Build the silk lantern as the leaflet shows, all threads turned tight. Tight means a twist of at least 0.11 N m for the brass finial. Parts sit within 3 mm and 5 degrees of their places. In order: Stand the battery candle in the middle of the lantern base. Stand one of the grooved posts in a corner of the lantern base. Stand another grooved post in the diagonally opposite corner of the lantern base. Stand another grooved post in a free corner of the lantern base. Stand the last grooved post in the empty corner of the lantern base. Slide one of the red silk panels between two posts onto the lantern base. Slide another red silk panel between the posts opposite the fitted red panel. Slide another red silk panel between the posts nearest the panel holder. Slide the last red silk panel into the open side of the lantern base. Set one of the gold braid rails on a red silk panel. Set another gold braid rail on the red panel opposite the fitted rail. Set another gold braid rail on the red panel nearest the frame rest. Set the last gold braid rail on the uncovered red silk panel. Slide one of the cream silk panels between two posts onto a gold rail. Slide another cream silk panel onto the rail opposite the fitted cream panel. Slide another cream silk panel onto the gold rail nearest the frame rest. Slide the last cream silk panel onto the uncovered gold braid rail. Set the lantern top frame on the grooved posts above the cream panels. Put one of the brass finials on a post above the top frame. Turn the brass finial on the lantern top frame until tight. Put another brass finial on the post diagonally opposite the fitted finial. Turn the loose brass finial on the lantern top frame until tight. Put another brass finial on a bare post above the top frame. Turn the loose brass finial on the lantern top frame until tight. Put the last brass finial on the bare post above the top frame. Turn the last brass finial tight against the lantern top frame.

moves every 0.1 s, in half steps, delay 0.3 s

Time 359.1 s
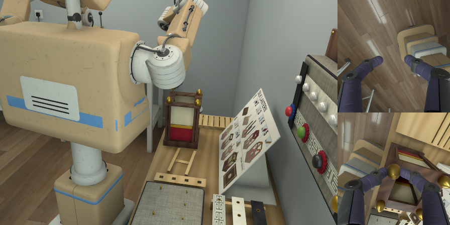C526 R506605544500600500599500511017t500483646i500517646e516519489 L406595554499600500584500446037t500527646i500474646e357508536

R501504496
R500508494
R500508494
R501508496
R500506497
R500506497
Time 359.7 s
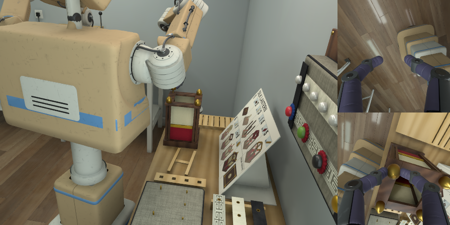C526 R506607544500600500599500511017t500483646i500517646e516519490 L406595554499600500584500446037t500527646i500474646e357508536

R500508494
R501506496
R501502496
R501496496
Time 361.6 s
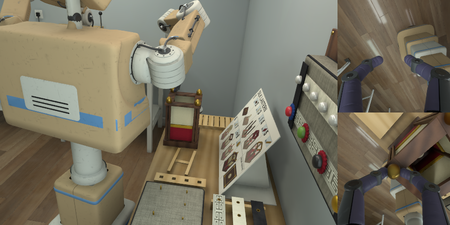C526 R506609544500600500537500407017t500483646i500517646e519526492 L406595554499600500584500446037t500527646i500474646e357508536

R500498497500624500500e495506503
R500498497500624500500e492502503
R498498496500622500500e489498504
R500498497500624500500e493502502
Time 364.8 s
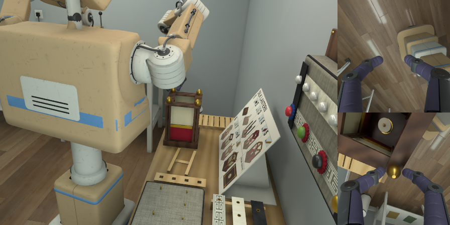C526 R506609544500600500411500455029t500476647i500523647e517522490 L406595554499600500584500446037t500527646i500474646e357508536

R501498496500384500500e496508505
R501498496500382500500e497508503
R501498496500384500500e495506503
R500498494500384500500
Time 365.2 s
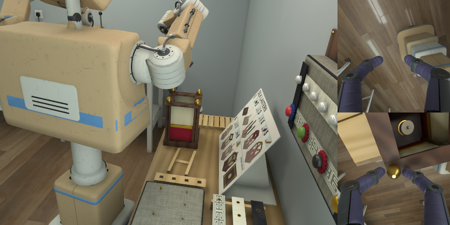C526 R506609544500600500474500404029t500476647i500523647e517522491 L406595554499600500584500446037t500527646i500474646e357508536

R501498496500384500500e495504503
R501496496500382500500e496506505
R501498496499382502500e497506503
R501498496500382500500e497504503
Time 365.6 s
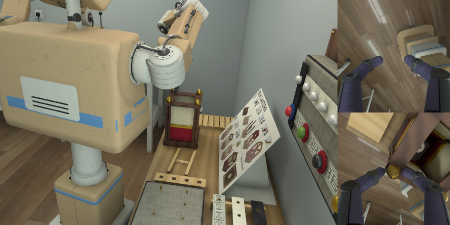C526 R506609544500600499553499415029t500476647i500523647e516522491 L406595554499600500584500446037t500527646i500474646e357508536

R500498497502384501500
R500498497500382500500t500506500i500495500
R501498496500384500500
R501496496500392500500t500506500i500495500
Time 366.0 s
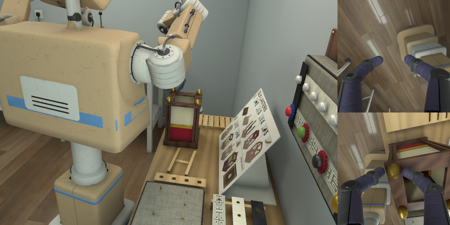C526 R506609544501600500599499483029t500476647i500523647e516522491 L406595554499600500584500446037t500527646i500474646e357507536

R501496496500430500500t500501500i500495500
R501496496502472501500t500507497i500491497
R501498496t500513495i500483493
Rt500518492i500476488
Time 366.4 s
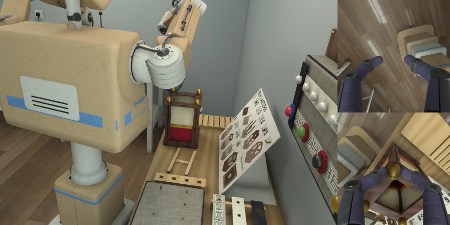C526 R506609544501600500582499557021t500481647i500519647e514518490 L406595554499600500584500446037t500527646i500474646e357507536

R501498496500508500500i500477489
R500496497500550500500t500518493i500476490
R500496497500594500500t500517493
R500496497500618500500
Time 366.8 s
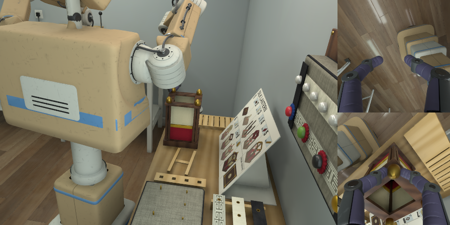C526 R506610544500600500579499561018t500483646i500517646e514518489 L406595554499600500584500446037t500527646i500474646e357507536

R501496496500622500500
R501498496500624500500
R501498496500622500500
R500496497500622500500
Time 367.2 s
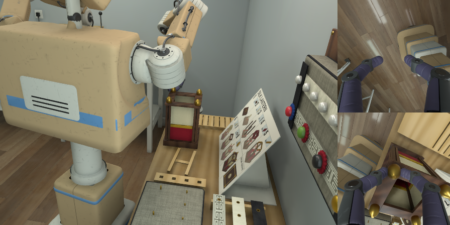C526 R506610544500600500600500500018t500483646i500518647e516522491 L406595554499600500584500446037t500527646i500474646e357507536

R501498496500624500500
R500498494500622500500e498514506
R500498494498624499500e492504503
R500498494498622499500e490502502
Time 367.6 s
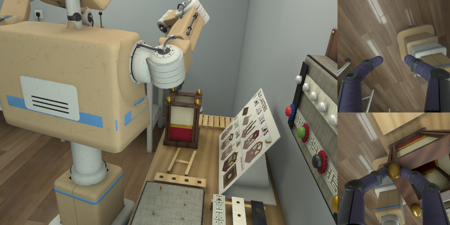C526 R506610544500600500564500423018t500483646i500518647e518527492 L406595554499600500584500446037t500527646i500474646e357507536

R500498497500622500500e495504503
R501498496500624500500e496504502
R501498496500622500500e497506503
R500496497500622500500e496502502
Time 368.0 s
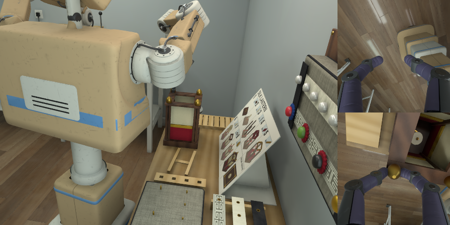C526 R506610544500600499482499402018t500483646i500518647e518527492 L406595554499600500584500446037t500527646i500474646e357508536

R500498497500622500500e496500502
R498498496500624500500e496500502
R500496497500622500500
R500496497500624500500e497506503
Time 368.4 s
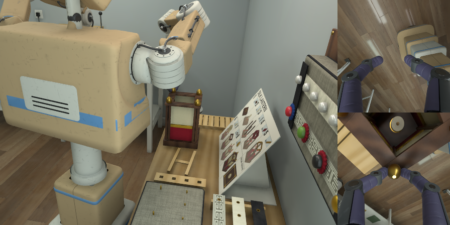C526 R506610544499600500412499452018t500483646i500518647e519527492 L406595554499600500584500446037t500527646i500474646e357507536

R500498497500624500500e496502502
R500496497501624498500e493500502
R500496497501624498500e493502502
R500496497500626500500e493500502
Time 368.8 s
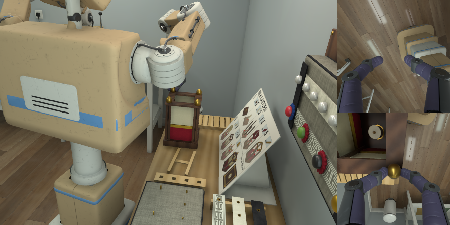C526 R506610544499600500407499537017t500483646i500517647e519527492 L406595554499600500584501446037t500527646i500474646e357507536

R500496497500624500500t500513495i500481492e492502503
R500496497500624500500t500504499i500493498e495504503
R500496497500616500500t500499500i500501500
R501498496500576500500t500497500i500503500
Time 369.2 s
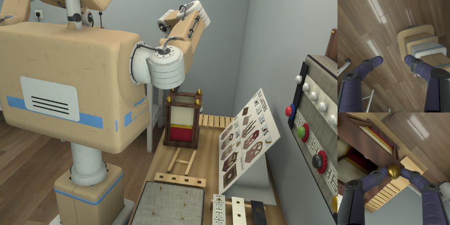C526 R506610544500600500469500595018t500483646i500517647e519527492 L406595554499600500584500446037t500527646i500474646e357507536

R500498494500524500500t500496499i500505500
R500498494500460500500t500496499i500505500e491488498
R500498494500410500500
R502496494500388500500
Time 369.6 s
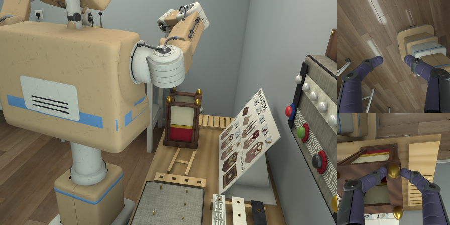C526 R506610544500600500533500594023t500480647i500519647e519528492 L406595554499600500584500446037t500527646i500474646e357507536

R501496496502384501500
R500498497502382501500
R501498496500382500500i500499500
R501498496500382500500e493500502
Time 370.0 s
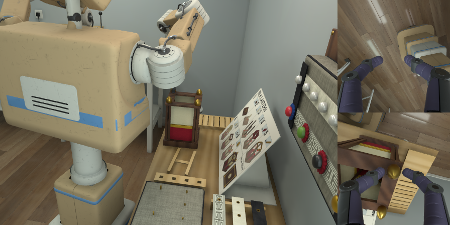C526 R506609544500600500473500596030t500476646i500523647e518524491 L406595554499600500584500446037t500527646i500474646e357508536

R501498496500382500500e497506503
R501498496500386500500e499510504
R501498496500386500500e496508505
R500498497500382500500
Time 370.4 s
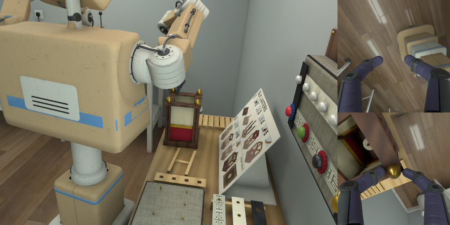C526 R506610544500600500410500544030t500476646i500523647e517522490 L406595554499600500584500446037t500527646i500474646e357508536

R498498496500382500500e495504503
R500496494500384500500
R501498496500384500500e497508503
R501498496500382500500e496510505
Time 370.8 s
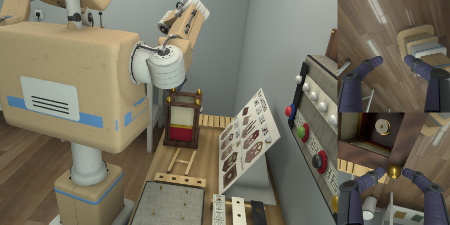C526 R506610544500600500407500464030t500476646i500523647e517522491 L406595554499600500584500446037t500527646i500474646e357507536

R501498496500382500500
R501496496500382500500e495504503
R501498496500382500500
R501498496502384501500e499508504
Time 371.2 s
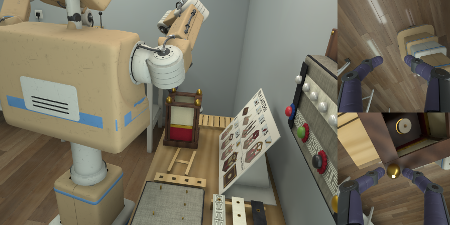C526 R506610544500600500464500407030t500476646i500523647e517522491 L406595554499600500584500446037t500527646i500474646e357508536

R501498496502382501500
R501498496500382500500e496508505
R501498496500382500500
R500498497500382500500e496508505
